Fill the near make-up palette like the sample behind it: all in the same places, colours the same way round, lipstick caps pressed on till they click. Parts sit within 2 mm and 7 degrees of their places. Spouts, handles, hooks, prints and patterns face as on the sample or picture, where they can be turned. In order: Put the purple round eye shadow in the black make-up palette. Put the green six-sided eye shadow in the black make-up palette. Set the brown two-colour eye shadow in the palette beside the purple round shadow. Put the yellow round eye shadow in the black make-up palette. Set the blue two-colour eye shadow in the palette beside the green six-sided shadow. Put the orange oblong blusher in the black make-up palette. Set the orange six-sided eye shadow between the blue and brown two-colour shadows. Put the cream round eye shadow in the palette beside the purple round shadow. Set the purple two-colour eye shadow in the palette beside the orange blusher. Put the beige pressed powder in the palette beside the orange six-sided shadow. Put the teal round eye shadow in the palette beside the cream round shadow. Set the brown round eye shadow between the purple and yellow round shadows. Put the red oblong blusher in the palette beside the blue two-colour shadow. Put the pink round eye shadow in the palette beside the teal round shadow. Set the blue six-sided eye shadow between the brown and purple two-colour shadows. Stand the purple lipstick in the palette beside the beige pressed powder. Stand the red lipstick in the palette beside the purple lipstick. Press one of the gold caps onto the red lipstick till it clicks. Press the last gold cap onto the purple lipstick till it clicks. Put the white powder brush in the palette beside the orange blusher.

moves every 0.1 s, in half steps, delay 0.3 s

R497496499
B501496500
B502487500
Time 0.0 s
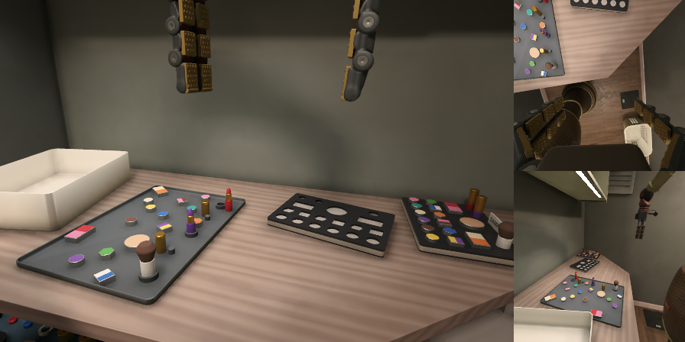C518 R502504317499600500593501463132e427373280

B504475500
B506462500
B508451500
B509444500
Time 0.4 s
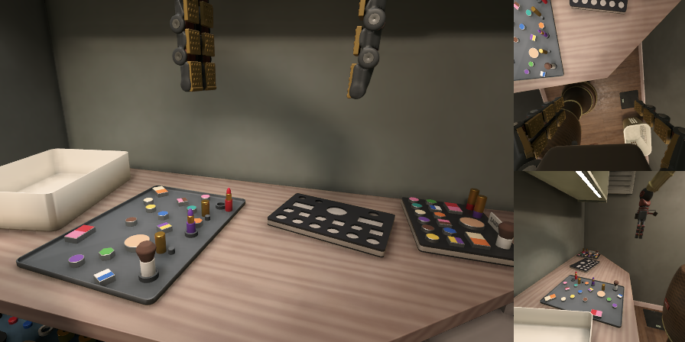C518 R506504317500600500593500463132e432373279

B510439500
B510438500
R493496497 B510439500
B509444500
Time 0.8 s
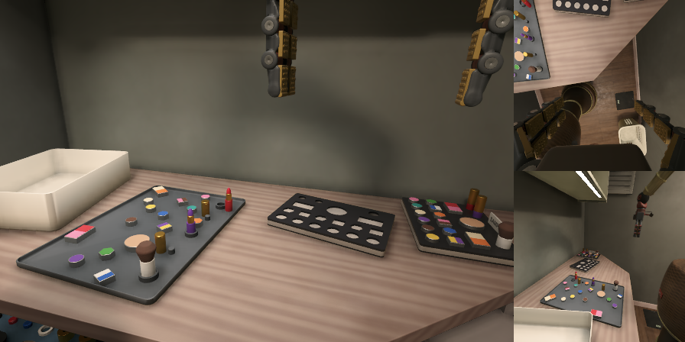C518 R530504311499600500593501463132e454373274

B508451500
B506461500
B504473500
B502486500
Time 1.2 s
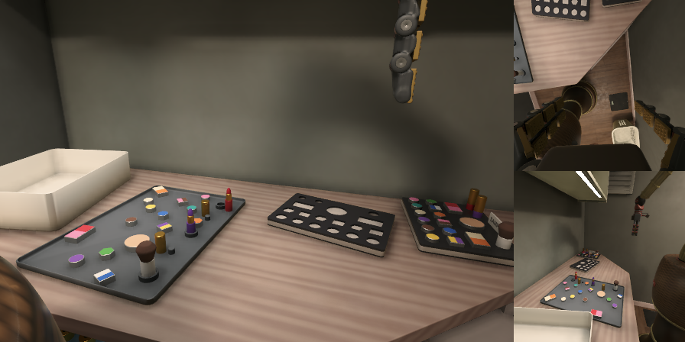C518 R553505306499600500593501463132e476373269

hold
hold
hold
hold
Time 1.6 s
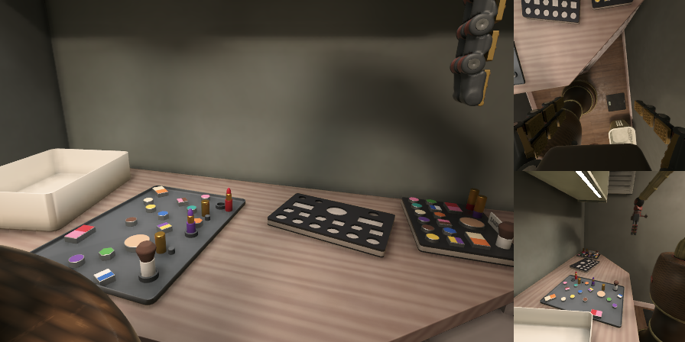C518 R559504304499600500593501463132e483373267

hold
hold
hold
hold
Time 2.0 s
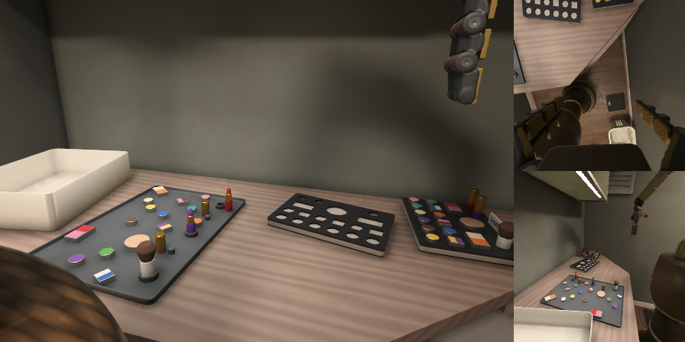C518 R559504304499600500593501463132e484373267

hold
hold
R486502505500500500460
R474508511500500500460
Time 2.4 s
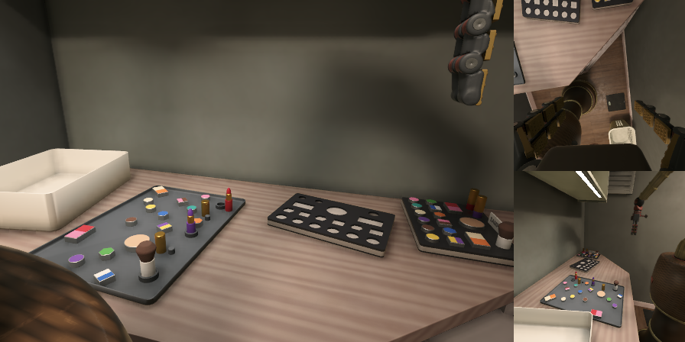C518 R559504304499600500593501463132e484373267

R450516520501500497460
R433522529501498497500
R412528538500498500460
R402534545501498502460
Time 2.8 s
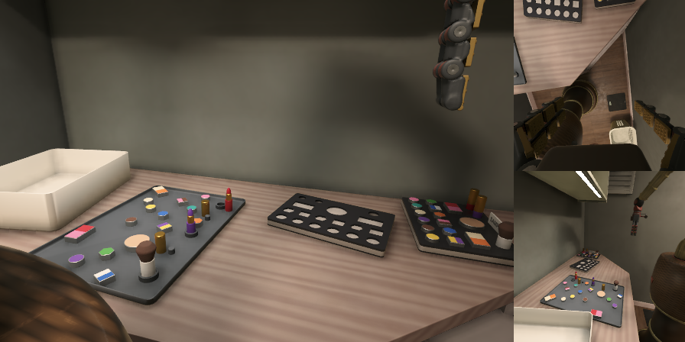C518 R555507307500600500593500463129e482373268

R393542549501498502460
R387544551503496501460
R383544552503496501460
R384544553501496502460
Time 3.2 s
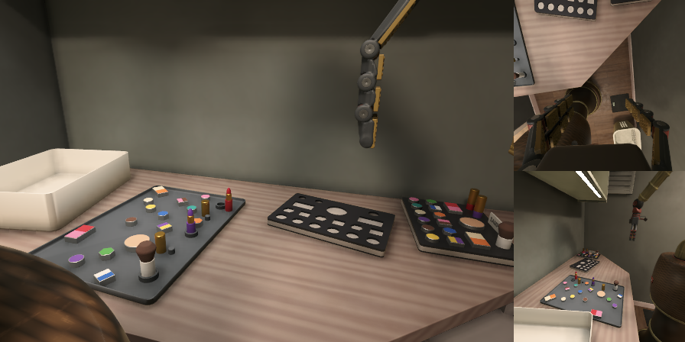C518 R535514316500600499593499464096e475372270

R382546554502498503460
R382548554502498503468
R384546553502496503500
R385546552
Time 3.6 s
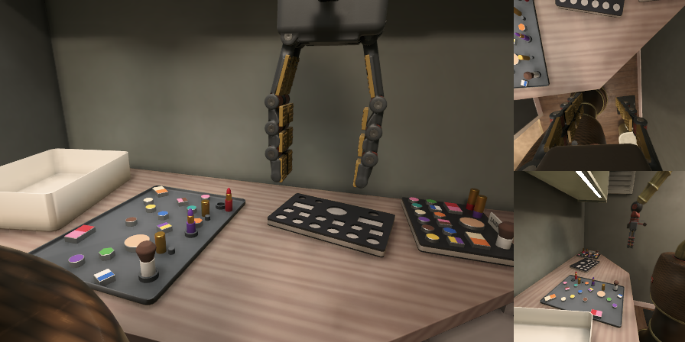C518 R511524326501600499594499466060e471373275

R385548552502496503500
R384548553
R384548553502496503500
R385548552
